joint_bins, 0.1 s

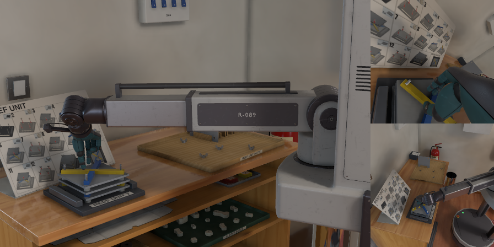R joints -18 89 200 -40 -85 83, 779 101 110, -1 -7 -100, 44 -90 6, 23, tips 15 28 122, 23 67 123, 6 66 123, -9 31 77, -18 31 68. Torso joints 684. Base. Camera -170 1301 627, 43 -87 -25, -90 -44 -1

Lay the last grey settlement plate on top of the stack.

132 131 123 127 128 127 61 128 128 128 128 128 128 128 128 128 128 128 128 127 128 129 128 128 128 128
